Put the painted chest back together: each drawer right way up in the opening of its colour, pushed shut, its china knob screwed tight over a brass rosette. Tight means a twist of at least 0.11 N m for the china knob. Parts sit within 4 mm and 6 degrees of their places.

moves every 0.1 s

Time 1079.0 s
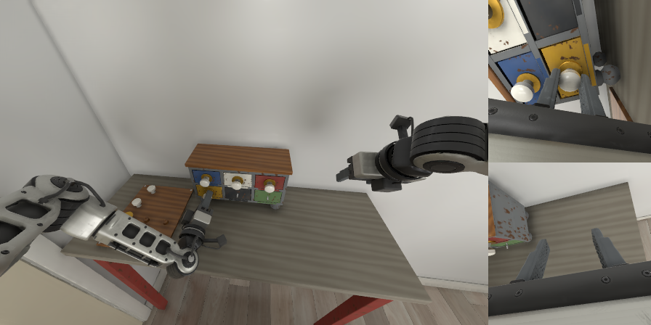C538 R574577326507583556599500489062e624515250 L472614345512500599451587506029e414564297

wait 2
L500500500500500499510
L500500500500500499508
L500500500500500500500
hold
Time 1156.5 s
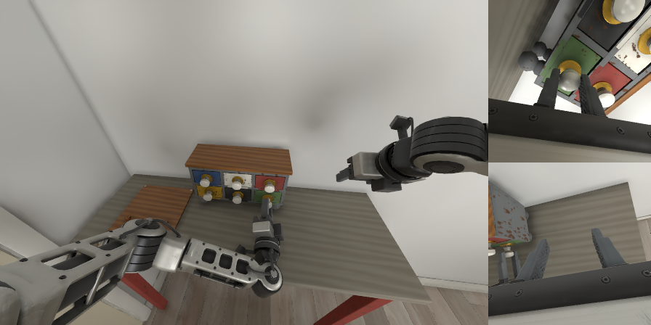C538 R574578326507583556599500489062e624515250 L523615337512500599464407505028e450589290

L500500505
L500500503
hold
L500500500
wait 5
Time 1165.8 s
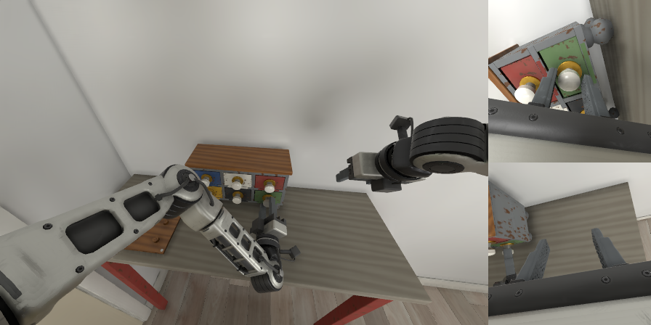C538 R574578326507583556599500489062e624515250 L524615338512500599443582507036e470564304

L500500500494500449500
L500500500493500444500e474525493
L500500500493500444500e470533488
L499500500494500444500
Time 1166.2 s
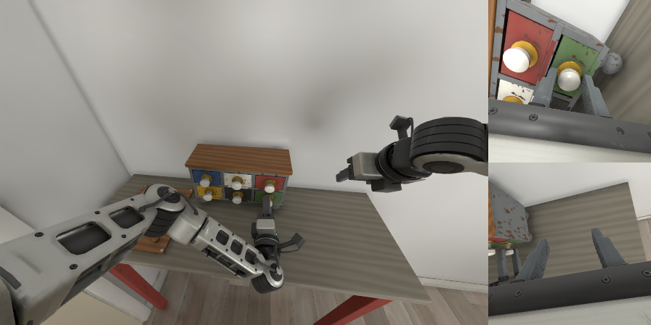C538 R574578326507583556599500489062e624515250 L524615338512501599529596496036e460574301

L500499500494500444500
L500499500494500444500
L500500500494500444500
L500501500494500444500
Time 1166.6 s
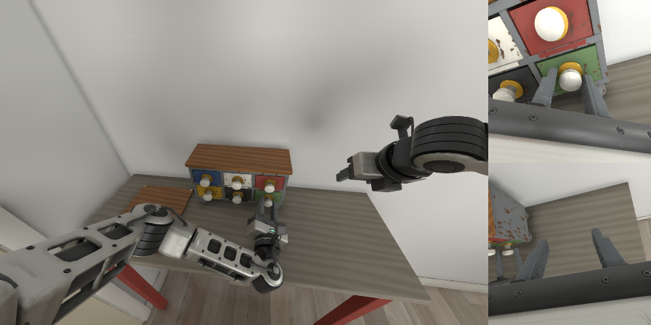C538 R574577326507583556599500489062e624515250 L524614338512500599590542489036e453583295

L500500500494500444500
L500500500493500444500e492512488
L500500500493501444500
L500500500494500444500
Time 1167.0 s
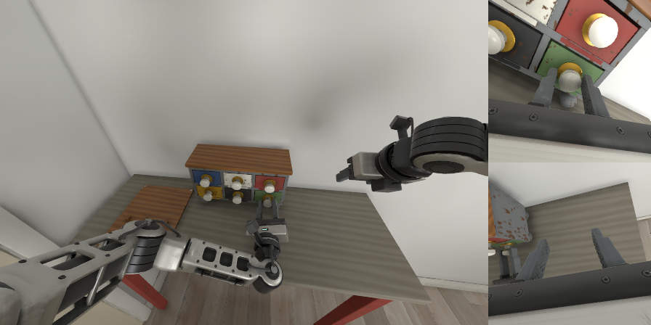C538 R574578326507583556599500489062e624515250 L524615338512500599591461489036e450589290

L500500500494500444500e496512487
L500500500493500444500
L500500500493500444500
L500500499493500444500e497510487
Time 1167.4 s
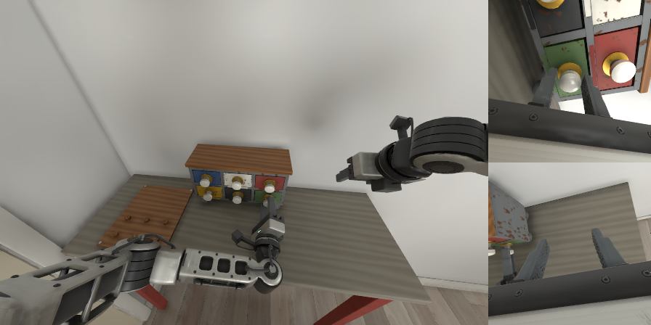C538 R574578326507583556599500489062e624515250 L524615338512500599542409495036e448594283

L500500499494500443500
L500500500493500444487
L500500500495500458500
L500500500498500480500e500501498
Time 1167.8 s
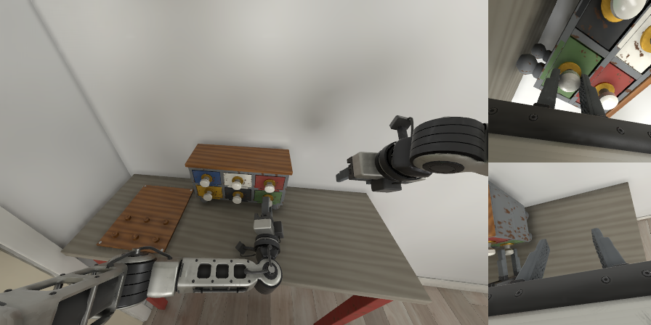C538 R574578326507583556599500489062e624515250 L524615338512500599465406504028e447598278

hold
hold
L500500500502500515500
L500500500505500537500
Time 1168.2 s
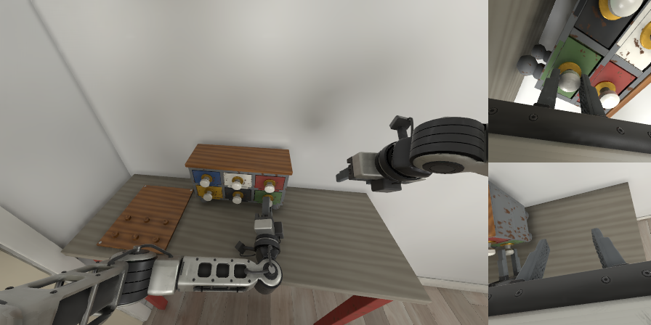C538 R574578326507583556599500489062e624515250 L524615338512500599471404504028e447598279

L500500500506500552500e502491513
L500500500507500556500
L500500500507500556500
L500500501507500556500e504489514
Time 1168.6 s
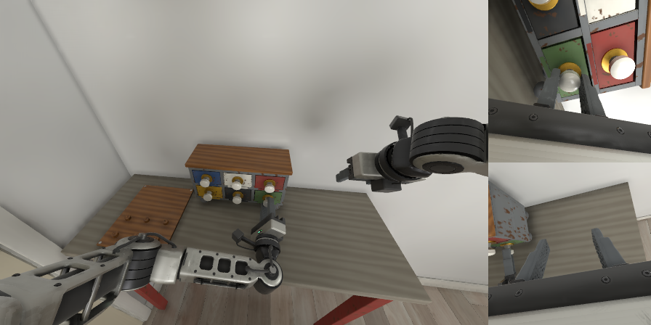C538 R574578326507583556599500489062e624515250 L524615338512500599557418493028e448594284

L500501501507500557500
L500501501506500557500
L500501500506500556500e505487515
L500501500506500556500
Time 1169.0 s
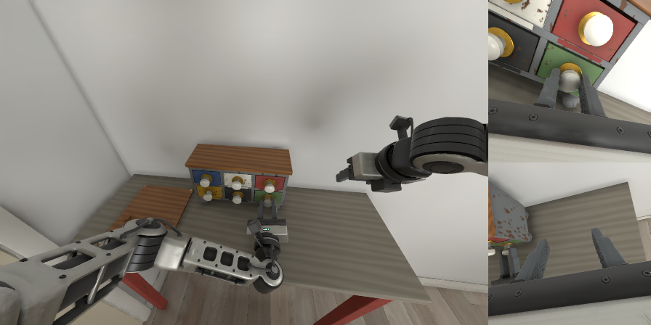C538 R574578326507583556599500489062e624515250 L524614338512500599599488488028e450588290

L500501500507500557500
L500501500506500557500
L500501501506500556500e509483513
L499501501506500556500
